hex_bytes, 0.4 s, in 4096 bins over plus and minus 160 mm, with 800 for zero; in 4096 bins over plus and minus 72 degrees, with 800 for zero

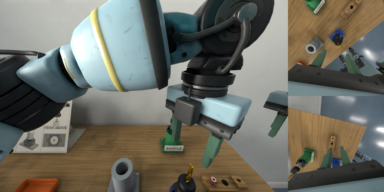R 396 208 211, 1 100 0, 43 -1 -90, 26. L 96 171 150, 0 100 -1, 55 -1 -83, 60. Head 0 22. Camera 481, 0 37 93, 100 0 0

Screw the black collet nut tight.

done
